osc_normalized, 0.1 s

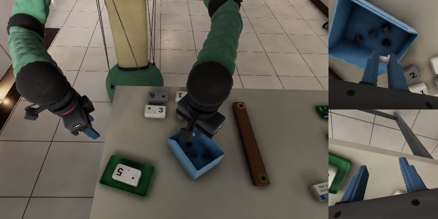R 967 -100 79, -8 20 -98, -94 -35 0, 52. L 1030 192 95, -3 3 -100, -77 -63 1, 15. Camera 1284 54 569, -59 11 -80, 13 99 4

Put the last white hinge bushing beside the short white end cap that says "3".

[0.000, 0.000, 0.000, 0.000, 0.000, 0.000, 0.05, -0.056, -0.128, 0.004, 0.009, 0.004, 0.230, 0.77]
